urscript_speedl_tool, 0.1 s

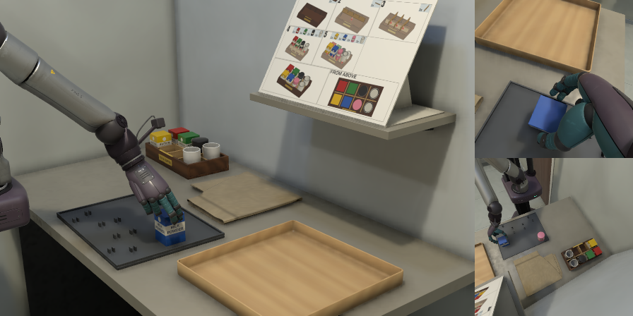R -178 625 1503, 22 89 40, 55 23 -80, 65, tips 14 7 124, 24 87 126, 6 87 125, -10 40 66, -21 39 60. Base. Camera 717, -1 32 95, 100 2 0

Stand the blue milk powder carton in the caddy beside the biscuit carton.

speedl(in_tool([0.001, 0.000, 0.007, 0.00, 0.00, 0.00]), a=5)
rq_move(82)
set_thumb([0.000, 0.000, 0.000])
set_index([0.000, 0.000, 0.000])
set_middle([0.000, 0.000, 0.000])
set_ring([0.000, 0.000, 0.000])
set_little([0.000, 0.000, 0.000])
set_base([0.000, 0.000, 0.00])
